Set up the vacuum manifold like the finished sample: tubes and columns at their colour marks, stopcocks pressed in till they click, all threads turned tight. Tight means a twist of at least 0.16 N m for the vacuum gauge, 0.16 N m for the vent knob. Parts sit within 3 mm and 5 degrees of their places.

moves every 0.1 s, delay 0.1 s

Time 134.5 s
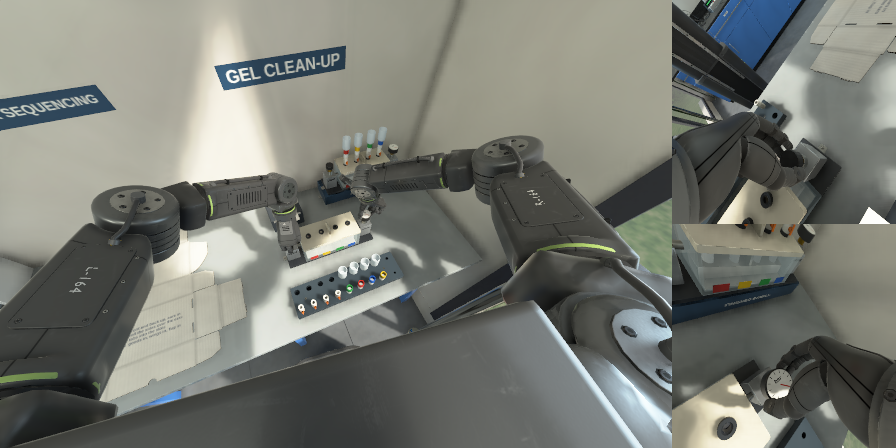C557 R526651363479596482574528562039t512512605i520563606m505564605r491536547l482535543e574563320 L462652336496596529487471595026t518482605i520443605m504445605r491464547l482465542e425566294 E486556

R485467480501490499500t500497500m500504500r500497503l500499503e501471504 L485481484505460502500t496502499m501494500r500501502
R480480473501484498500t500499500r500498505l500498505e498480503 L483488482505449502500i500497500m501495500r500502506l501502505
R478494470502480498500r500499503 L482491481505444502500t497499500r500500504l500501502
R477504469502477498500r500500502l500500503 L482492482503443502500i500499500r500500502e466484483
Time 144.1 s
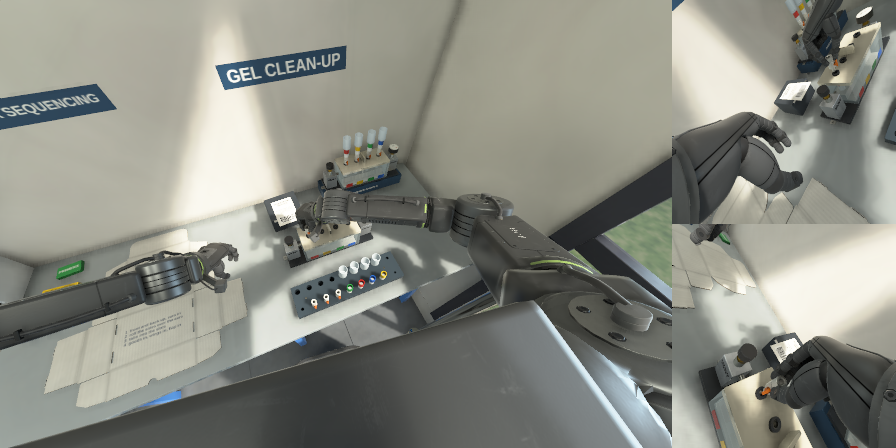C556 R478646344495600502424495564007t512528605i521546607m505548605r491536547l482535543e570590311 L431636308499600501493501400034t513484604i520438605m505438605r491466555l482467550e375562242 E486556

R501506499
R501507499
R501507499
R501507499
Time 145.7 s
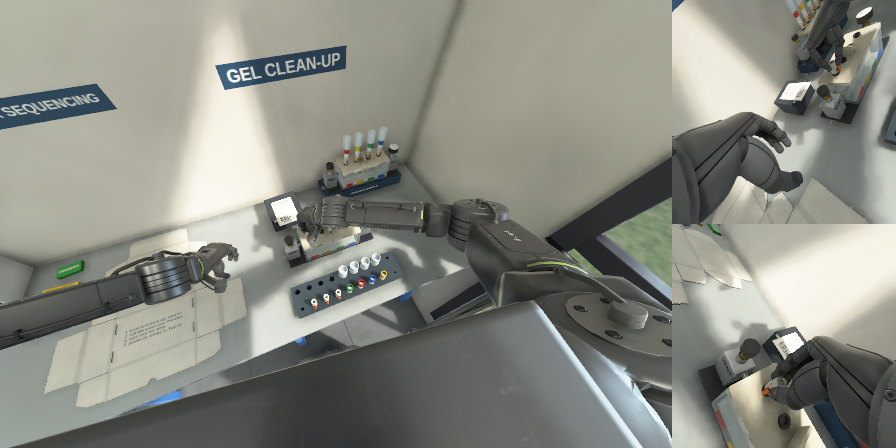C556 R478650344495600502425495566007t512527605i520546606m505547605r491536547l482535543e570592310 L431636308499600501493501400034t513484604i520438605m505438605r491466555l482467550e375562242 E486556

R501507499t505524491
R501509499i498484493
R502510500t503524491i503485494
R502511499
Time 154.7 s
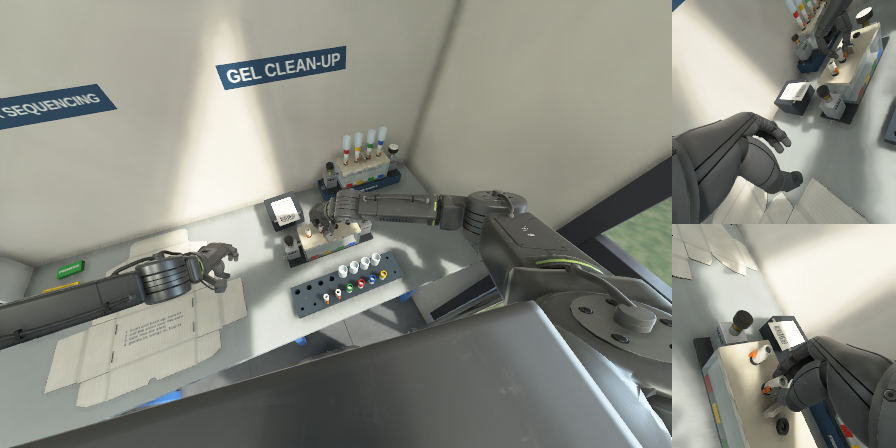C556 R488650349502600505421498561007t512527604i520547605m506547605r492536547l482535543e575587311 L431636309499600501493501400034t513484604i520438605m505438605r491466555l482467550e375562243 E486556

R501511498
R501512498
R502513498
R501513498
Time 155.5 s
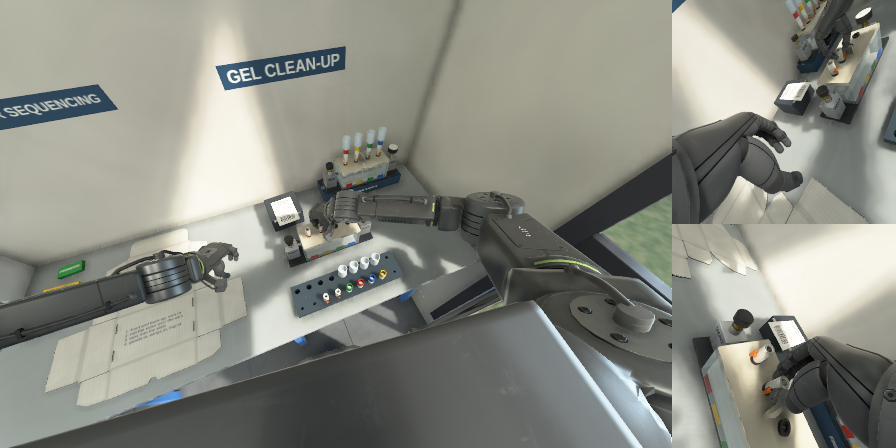C556 R488651350501600506421498561007t511526604i520546604m506547604r492536547l482535543e574588312 L431636309499600501493501400034t513484604i520438605m505438605r491466555l482467550e374562244 E486556

hold
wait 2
R502505498t502511497i499496498m499495498
R502501498t500499500i500499500m500499500
R502501498i500501500m500501500
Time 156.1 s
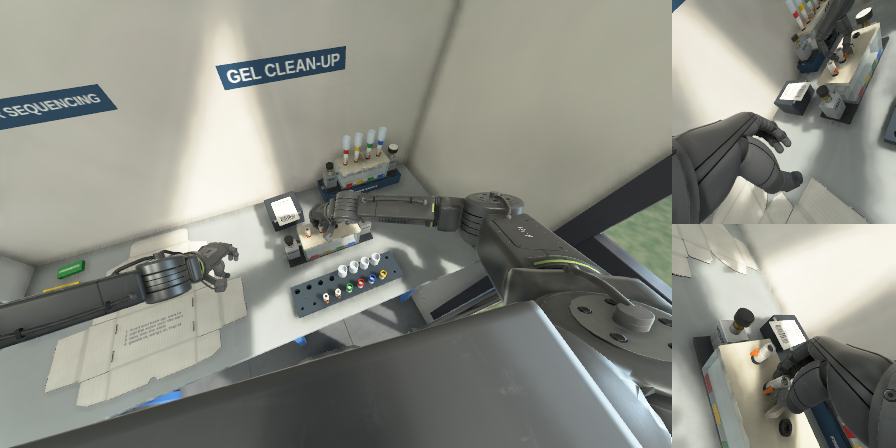C556 R488652350502600505421498561008t511526604i520547604m505547605r492536547l482535543e575588311 L431636309499600501493501400034t513484604i520438605m505438605r491466555l482467550e375562243 E486556

Rt500498500i500501500m501502500
Rt500498500i500502500m500503500
R502497497t500498500i500503500m500503500
R501486497t501493500i500511500m500512500r500500502l500498502
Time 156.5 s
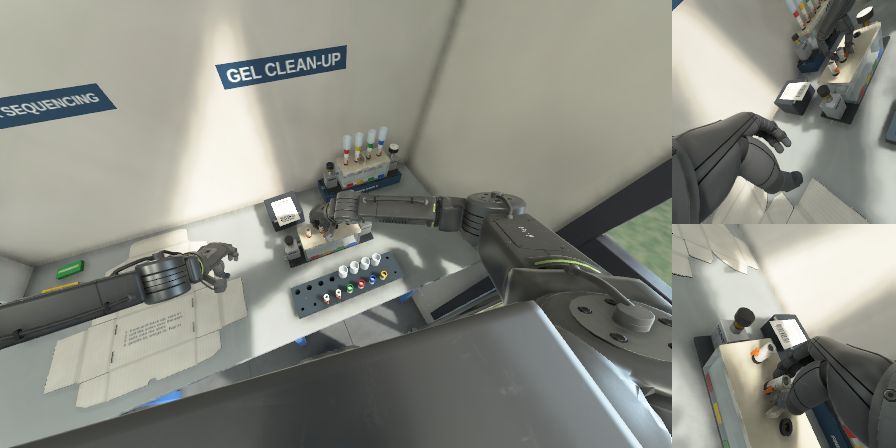C556 R488652349502600505421499561012t510524604i520549605m506549604r492536547l482535543e575588310 L431636308499600501493501400034t513484604i520438605m505438605r491466555l482467550e375562242 E486556

R501475495t502495500i500512500m500513500r500499503l500499502
R502476482499499500500t502498501i500509501m500509501r500499506l501498505e510490502
R504485465t501500501i500503501m499502501r500499505l500499503e513496497
R505502452498498500500
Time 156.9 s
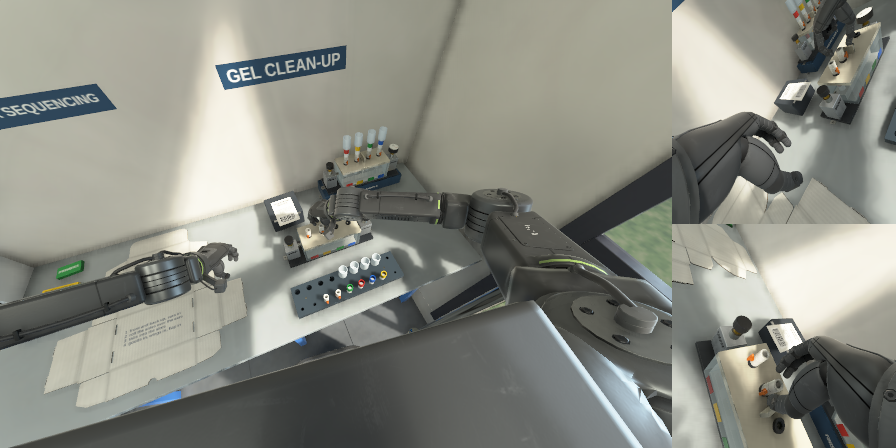C556 R489646347502600505421499561029t512518604i520560605m506561605r492535550l482534545e577585311 L431636308499600501493501400034t513484604i520438605m505438605r491466555l482467550e375562242 E486556

R506515445498497501500i500499500l500500501
R506523443498497501500r500500502l501500503
R506525443498497501500
R506526443498498501500
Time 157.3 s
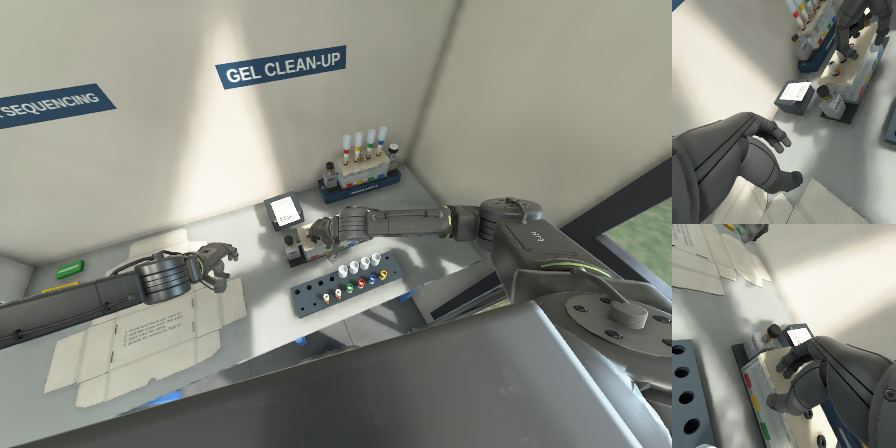C556 R490650327501600503419500559028t512519605i520560606m505560605r492534554l482533549e583591304 L431636308499600501493501400034t513484604i520438605m505438605r491466555l482467550e375562242 E486556

R506526443498497501500e507520478
R506525445e506519479
R506524450498498501500
R505521459
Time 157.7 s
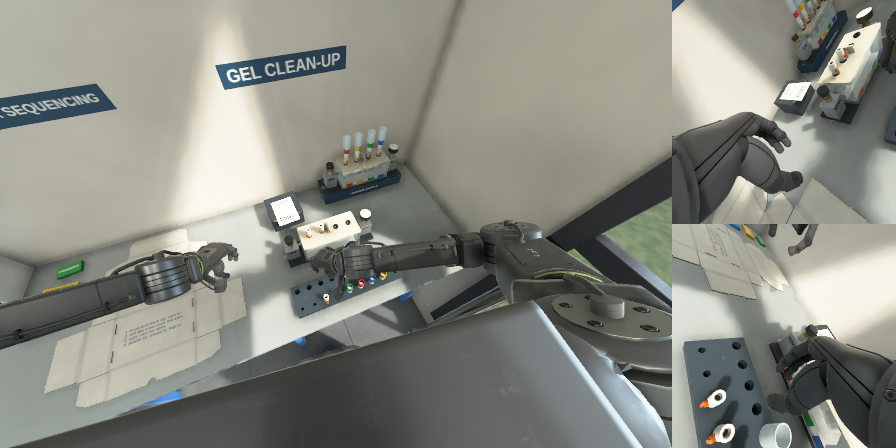C556 R492659308500600501417500556028t512519605i520560606m505560605r492534555l482533550e585598297 L431636308499600501493501400034t513484604i520438605m505438605r491466555l482467550e375562242 E486556

R503516470499499500500
R502510482
R501505491500499500500
hold
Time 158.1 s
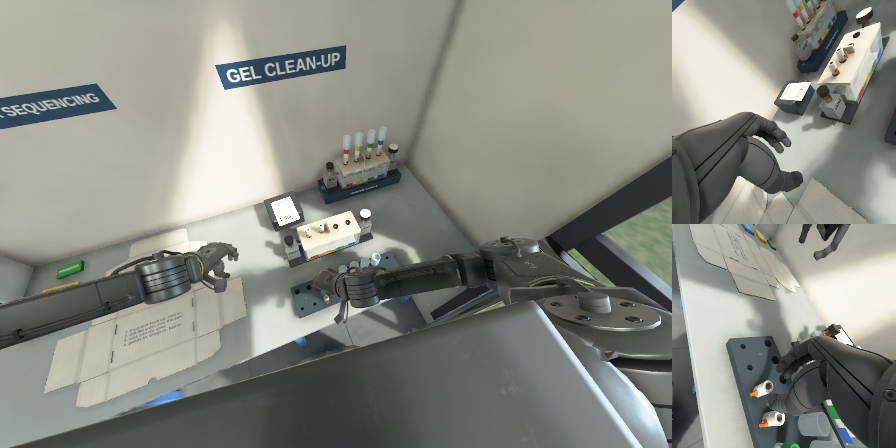C556 R493664299500600500417500555028t512519605i520560606m505560605r492534555l482533550e586601293 L431636309499600501493501400034t513484604i520438605m505438605r491466555l482467550e375562242 E486556

hold
hold
R501505500t500504500i500496500m500497500
R500511500t500506500i500494500m500495500
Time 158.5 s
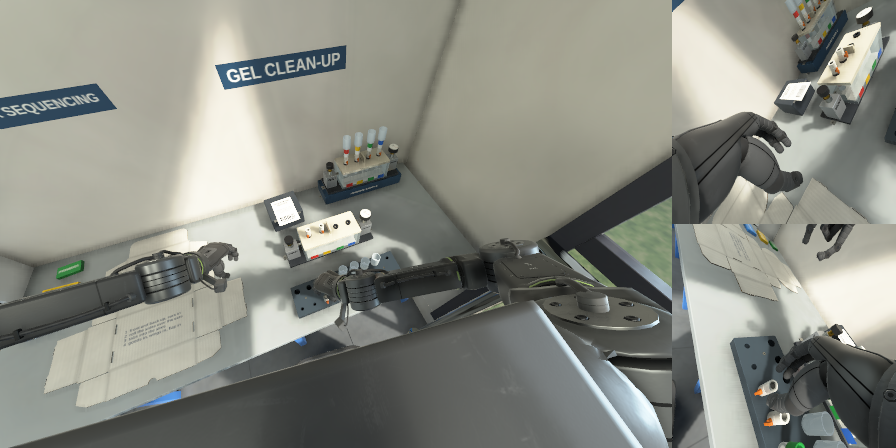C556 R493665298500600500416500555028t512519605i520560606m505560605r492534555l482533550e586601293 L431636308499600501493501400034t513484604i520438605m505438605r491466555l482467550e375562242 E486556

R500515500i500494500m500495500
R501514500t500505500i500494500m500494500
R501509499t500505500i500494500m500494500
Rt500505500i500494500m500494500
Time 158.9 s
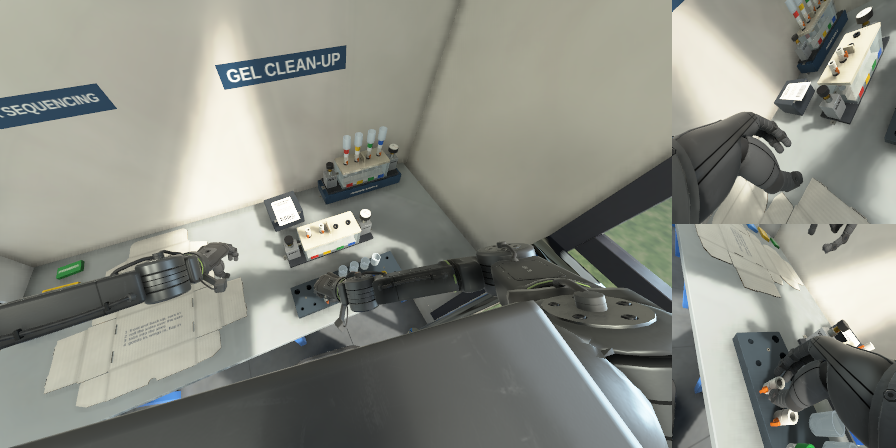C556 R493669298500600500416500555015t512525605i520552606m505553606r492534555l482533550e585603292 L431636308499600501493501400034t513484604i520438605m505438605r491466555l482467550e375562242 E486556

Rt500505500i500494500m500494500
Rt500501499i500498499m500498499
Rt501506498i499497498m500498498l500500499
R501498500t502512496i498495498m500497498r500500498l500500498
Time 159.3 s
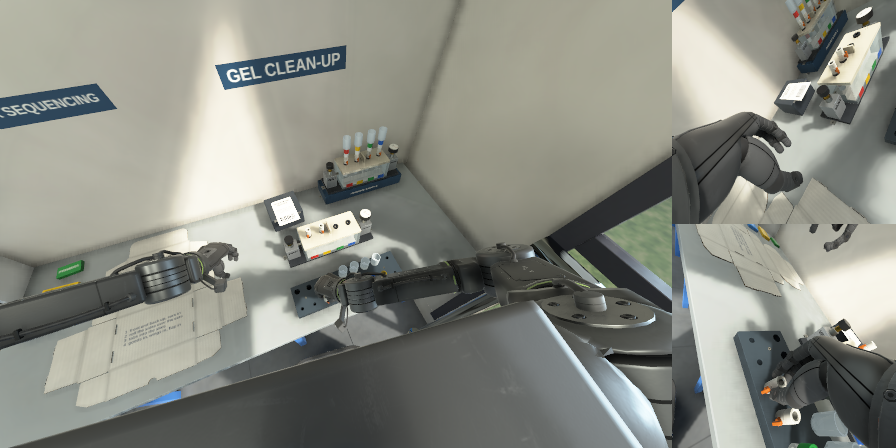C556 R493670298500600500416500555010t512526605i521549606m505549606r492534555l482533550e585603291 L431636308499600501493501400034t513484604i520438605m505438605r491466555l482467550e375562242 E486556

R501486502t502515496i498494498m500495498
R501472507t502513496r500500498l501500498
R503464522i499492497r500500498l501500498e507479518
R505463537501501501500m500494497r500500498e508472522
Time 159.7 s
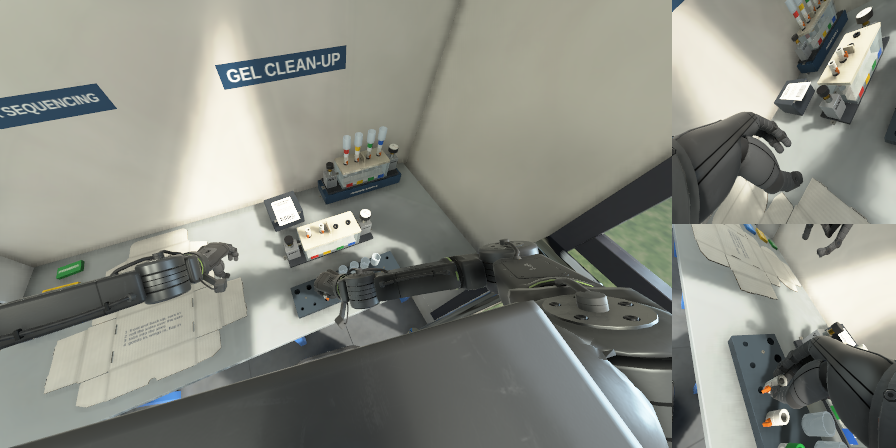C556 R493664300500600500417500555008t512529604i520550606m505549605r492534553l483533548e586602292 L431636308499600501493501400034t513484604i520438605m505438605r491466555l482467550e375562242 E486556

R507467551r500500498l500500498
R508470558501501502500
R509472561501501502500i498493498r500500498l500500498
R509472561501501502500
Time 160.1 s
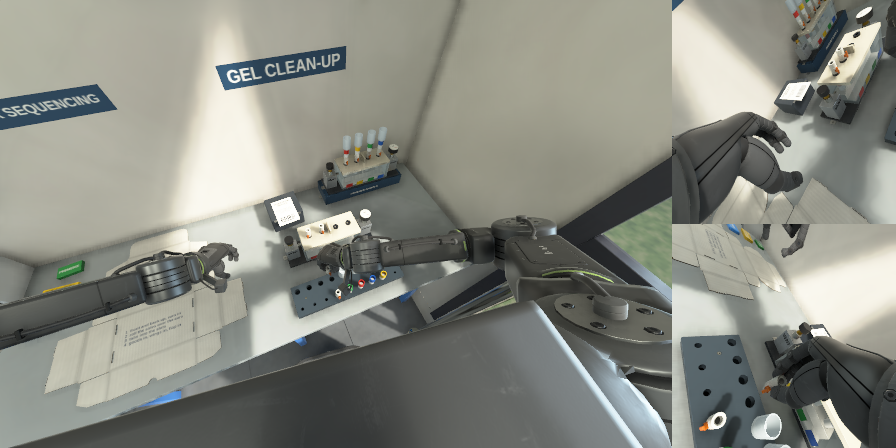C556 R496652320498600501417498556007t512529604i521549605m505549605r492534551l483533546e589590301 L431637308499600501493501400034t513484604i520438605m505438605r491466555l482467550e375562242 E486556

R509472561r499500498l500500498
R508473561502501501500
R508476559502502502500e496475517
R507481555r500501499l500501499
